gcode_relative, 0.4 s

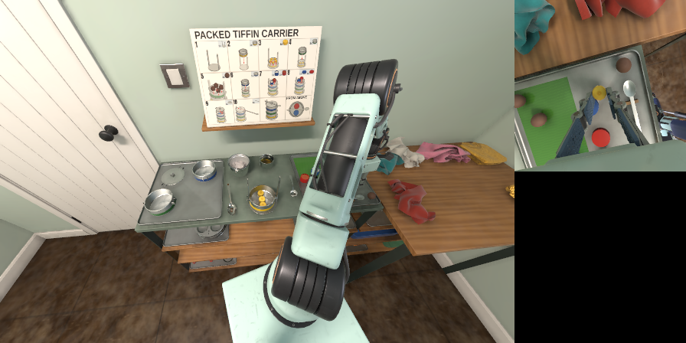R 312 -511 51, -5 -20 -98, -97 25 -1, 28. Base. Head -20 48. Camera -6 108 688, 63 -23 -74, -34 -94 0

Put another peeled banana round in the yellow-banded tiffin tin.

G91 G1 X27.8 Y87.4 Z13.1 A0.0 B0.0 C0.0 S25.1
